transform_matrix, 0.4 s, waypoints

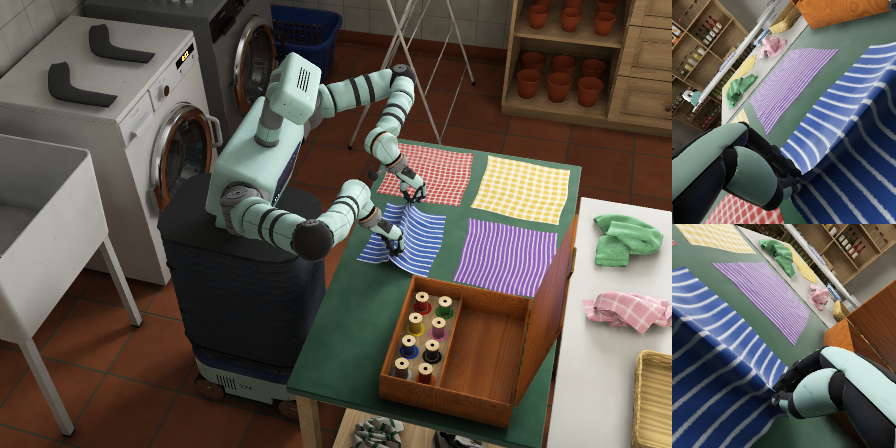R 482 -103 54, 0 1 -100, 100 -6 0, 0, tips 13 41 103, 17 52 105, 3 47 104. L 492 103 54, 0 0 -100, -100 6 0, 0, tips 12 -30 103, 18 -38 104, 5 -43 103. Base. Camera 851 -1496 1550, -25 67 -69, 95 30 -5
right matrix: 0.063 0.998 -0.002 0.482 0.998 -0.063 0.005 -0.103 0.005 -0.003 -1.000 0.054; gripper: 0.000; thumb: 0.013 0.041 0.103; index: 0.017 0.052 0.105; middle: 0.003 0.047 0.104
left matrix: -0.055 -0.998 0.004 0.492 -0.998 0.055 0.003 0.103 -0.003 -0.003 -1.000 0.054; gripper: 0.000; thumb: 0.012 -0.030 0.103; index: 0.018 -0.038 0.104; middle: 0.005 -0.043 0.103
base: 0.000 0.000 0.000

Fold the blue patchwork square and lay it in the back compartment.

right matrix: 0.073 0.997 -0.004 0.482 0.997 -0.073 0.005 -0.103 0.005 -0.005 -1.000 0.095; thumb: 0.016 0.063 0.090; index: 0.017 0.037 0.099; middle: 0.004 0.039 0.101
left matrix: -0.055 -0.998 0.015 0.491 -0.999 0.054 -0.006 0.103 0.005 -0.016 -1.000 0.095; thumb: 0.018 -0.063 0.085; index: 0.013 -0.015 0.089; middle: 0.004 -0.037 0.099
